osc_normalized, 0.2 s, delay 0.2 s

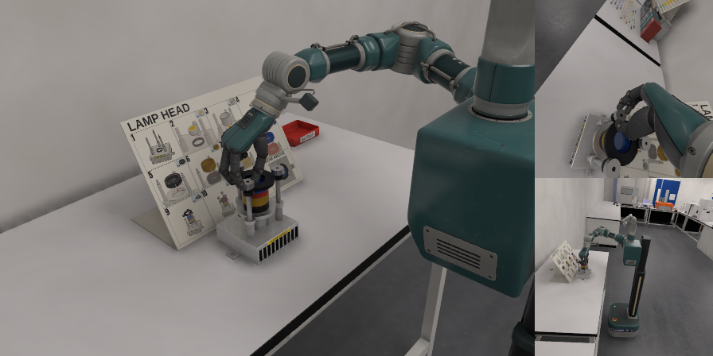R 463 96 180, 1 0 -100, 24 97 0, 17, tips 15 31 124, 26 64 125, 5 63 122, -10 41 57, -22 41 52. Base. Camera -158 661 643, 62 -62 -48, -72 -69 -4

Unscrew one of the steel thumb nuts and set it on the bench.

[0.003, 0.003, 0.001, -0.002, -0.013, 0.609, 0.95, 0.000, 0.000, 0.000, 0.000, 0.000, 0.000, 0.000, 0.000, 0.000, 0.000, 0.000, 0.000, 0.000, 0.000, 0.000, 0.000, 0.000, 0.000]
